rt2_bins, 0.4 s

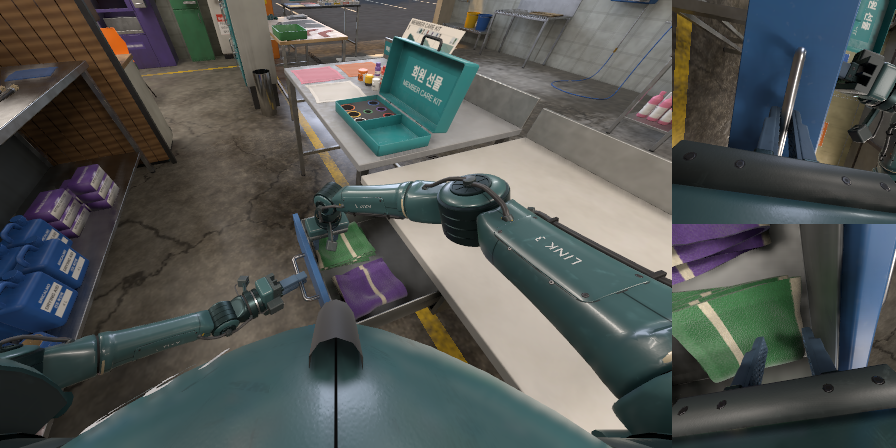R 544 35 740, 12 10 -99, -36 93 5, 44. L 429 95 733, 59 -79 -17, 6 -17 98, 12. Base. Head 0 48. Camera 108 0 1312, 67 0 -74, 0 -100 0

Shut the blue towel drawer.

0 127 124 155 125 128 129 145 128 128 128 128 128 128 254 128 128 128 128 128
